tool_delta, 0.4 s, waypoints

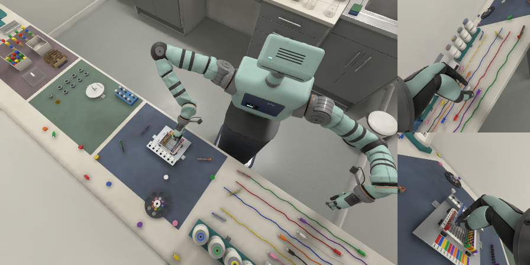R -133 939 346, -12 97 -20, -57 -23 -79, 0, tips 13 33 105, 14 45 106, 6 37 56. L 535 811 19, 0 100 0, 79 0 61, 8, tips 13 -24 105, 13 -54 105, 6 -36 62. Base. Camera 1012, -2 92 38, 100 2 0

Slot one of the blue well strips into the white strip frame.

R493491514498498508501t501508498i501492498m500500501 L501500500500500500501t500501500i500499500m500500500 B500500500
